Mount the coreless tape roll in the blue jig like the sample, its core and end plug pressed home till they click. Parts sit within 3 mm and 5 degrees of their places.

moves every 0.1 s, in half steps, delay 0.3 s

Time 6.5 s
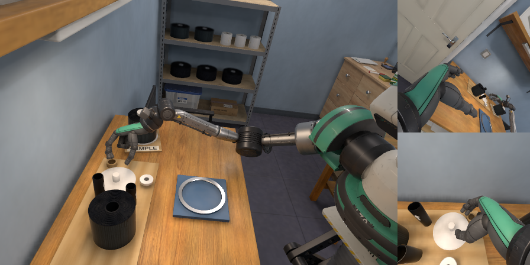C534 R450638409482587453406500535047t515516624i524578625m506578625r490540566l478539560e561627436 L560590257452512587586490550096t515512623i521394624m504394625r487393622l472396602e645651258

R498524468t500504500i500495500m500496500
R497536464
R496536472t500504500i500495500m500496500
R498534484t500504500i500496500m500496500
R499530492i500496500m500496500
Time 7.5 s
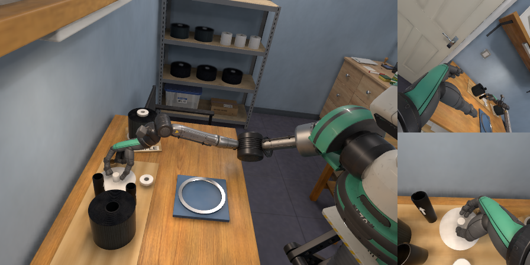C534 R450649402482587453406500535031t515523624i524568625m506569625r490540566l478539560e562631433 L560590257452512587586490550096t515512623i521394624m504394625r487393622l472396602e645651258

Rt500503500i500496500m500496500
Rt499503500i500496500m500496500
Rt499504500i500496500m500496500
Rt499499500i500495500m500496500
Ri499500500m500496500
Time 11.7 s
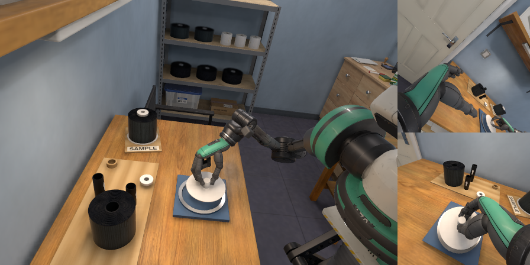C534 R521638393503589455400500493015t515530624i523560625m505560625r490542556l478542551e603644453 L560590257452512587586490550096t515512623i521394624m504394625r487393622l472396602e645651258

R494524499
R492532497498500502500
R490532497
R494530499
R496524501
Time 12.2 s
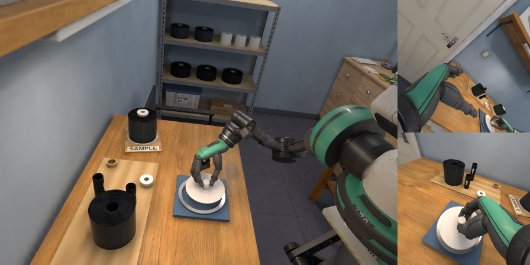C534 R521640393504589455400500493015t515530624i523560625m505560625r490542556l478542551e604645453 L560590257452512587586490550096t515512623i521394624m504394625r487393622l472396602e645651258

R500518500e511510492
R500514500
hold
R500504500
hold
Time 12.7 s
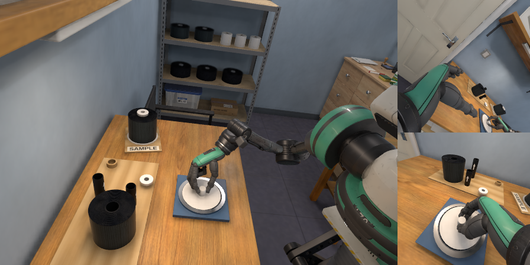C534 R519647392503589454400499492015t515530624i523560625m505560625r490542556l478542551e607646452 L560590257452512587586490550096t515512623i521394624m504394625r487393622l472396602e645651258

Rt501519494i498488496r500501500
hold
R500502500t500510497i499494498m500496498
Rt501500500i500500499m500499500r500499500
R500500500t500499500i500501500m500501500
Rt500499500i500502500m500502500
Rt500499500i500502500m500503500
Rt500498500i500503500m500503500
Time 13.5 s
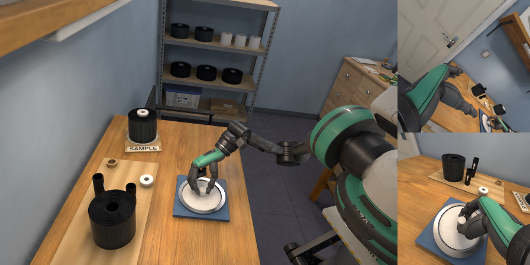C534 R519648392503589454400499493017t515528624i524561625m506561625r490542556l478542551e608647452 L561590257452512587586490550096t515512623i521394624m504394625r487393622l472396602e645651258

Rt500491500i500510500m500509500r500499502l500498503
Rt500487500i500515500m500514500r500499506l500499503
R500488500t500487500i500515500m501515500r500499505l501498506
R500472500t500493500l501500504
R484458498500502500500t500497500r500501504
R457452496500504500500l500500502
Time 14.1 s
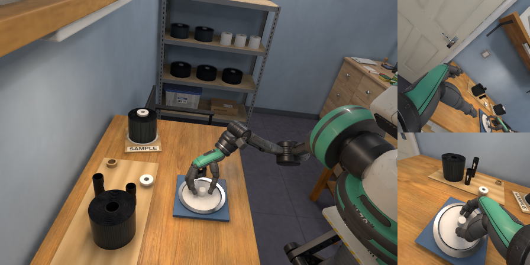C534 R519648392503589454400499492040t515518624i524574625m506573625r490541559l478541553e608647452 L560590257452512587586490550096t515512623i521394624m504394625r487393622l472396602e645651258

R426454492502508500500e410474494
R408458490504510499500r500500502e401470483
R398460490504514499500l500500501e400468475
R396460490502516500500r500499501e405466468
R396462490502516500500r500499501e410466462
